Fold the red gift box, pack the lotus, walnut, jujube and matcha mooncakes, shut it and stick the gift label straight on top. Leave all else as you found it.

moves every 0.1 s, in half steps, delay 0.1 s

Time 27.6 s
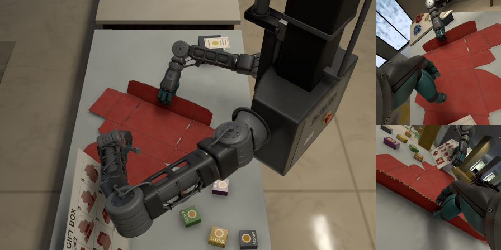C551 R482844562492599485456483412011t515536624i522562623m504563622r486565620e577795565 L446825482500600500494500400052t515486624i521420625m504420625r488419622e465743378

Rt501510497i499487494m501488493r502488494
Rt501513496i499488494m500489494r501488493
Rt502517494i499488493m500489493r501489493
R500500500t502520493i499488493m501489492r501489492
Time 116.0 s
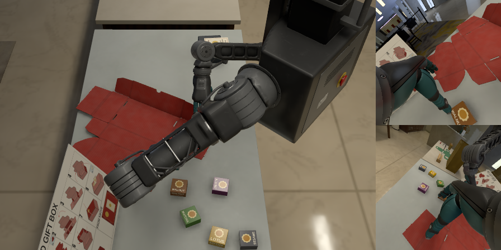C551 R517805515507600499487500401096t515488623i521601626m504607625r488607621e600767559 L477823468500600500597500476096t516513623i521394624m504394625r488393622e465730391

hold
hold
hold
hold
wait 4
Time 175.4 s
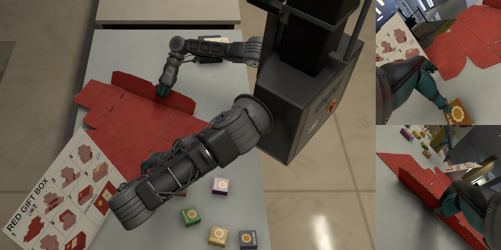C551 R477845571475596489475483405000t515543624i517555621m503554620r488555620e566775564 L477835468500600500597500476096t515512623i521394624m504394625r488393622e465751387

hold
hold
hold
hold
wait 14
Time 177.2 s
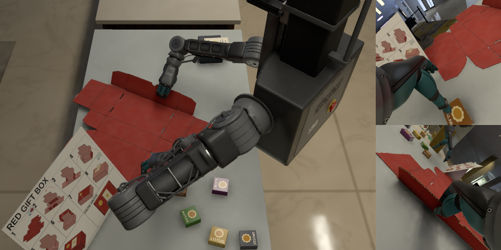C551 R477845571475596489475483405000t515543624i517555621m503554620r488555620e566775564 L477836468500600500597500476096t515512623i521394624m504394625r488393622e465751387

hold
hold
hold
hold
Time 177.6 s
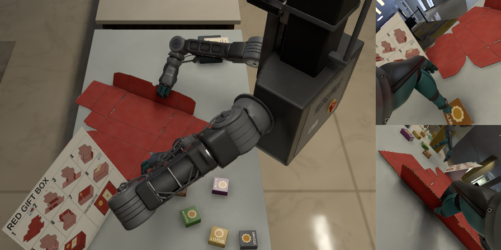C551 R477845572475596490475483405000t515543624i517556621m503554620r488555620e566775564 L478836468500600500597500476096t515512623i521394624m504394625r488393622e465751387

hold
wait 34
R510500504500502500500
R523500508499508499500
R543502513498514496500
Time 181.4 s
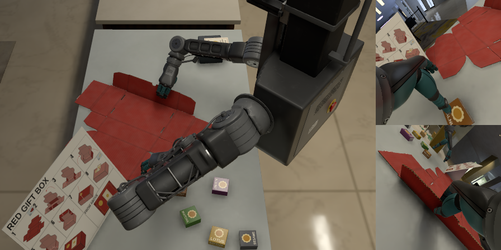C551 R477845572475596490474483405000t515543624i517556621m503554620r488555620e568776564 L477835468500600500597500476096t515512623i521394624m504394625r488393622e465751387

R554500515498518496500
R561500516498522496500
R563500515498524496500e592532512
R567500513497524494500
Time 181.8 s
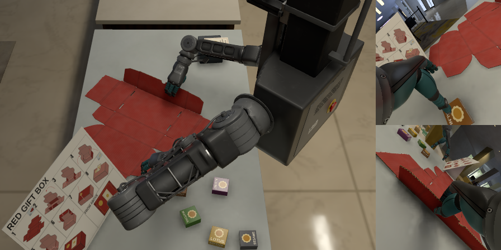C551 R486845574477597491464483408000t515543624i517555621m503554620r488555620e583784566 L478836468500600500597500476096t515512623i521394624m504394625r488393622e465751387

R567500513497524494500
R564500510497526494500
R561500508497524494500
R554500507496520496500
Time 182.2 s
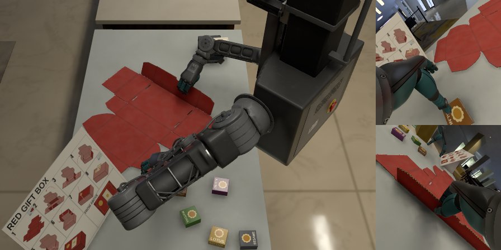C551 R502845577479598494445483418000t515543624i517555621m503554620r488555620e602789567 L478835469500600500597500476096t515512623i521394624m504394625r488393622e465751387

R544500505497518497500
R524500503
hold
R499500501
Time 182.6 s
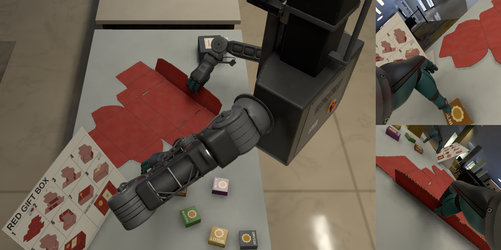C551 R511845578480598494435483426000t515543624i517555621m503554619r488555620e614790566 L478836468500600500597500476096t515512623i521394624m504394625r488393622e465751387

hold
hold
Re505486518
R499498499e510472536
